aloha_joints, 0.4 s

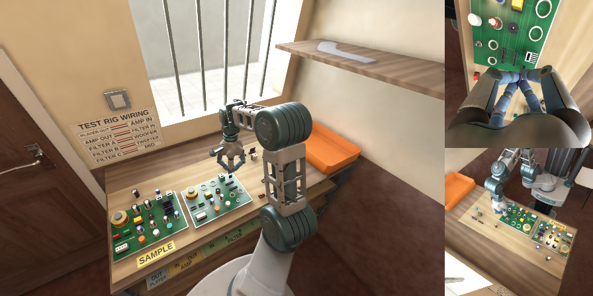R joints 58 -54 16 105 2 64 26, 495 -169 111, -8 -1 -100, 85 -52 -6, 6, tips 0 -12 156, 18 0 157, 0 13 157, -17 0 157. Torso joints 573. Base. Camera 14 125 714, 67 -35 -65, -46 -89 0
[1.010, -0.949, 0.273, 1.837, 0.038, 1.112, 0.450, 0.03, 0.000, -0.012, 0.156, 0.018, 0.000, 0.157, 0.000, 0.013, 0.157, -0.017, 0.000, 0.157, 0.573, 0.000, 0.000, 0.000]

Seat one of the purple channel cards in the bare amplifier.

[1.002, -0.974, 0.240, 1.901, 0.006, 1.105, 0.520, 0.00, 0.000, 0.001, 0.148, -0.007, 0.000, 0.143, 0.000, -0.012, 0.142, 0.007, 0.000, 0.143, 0.573, 0.000, 0.000, 0.000]
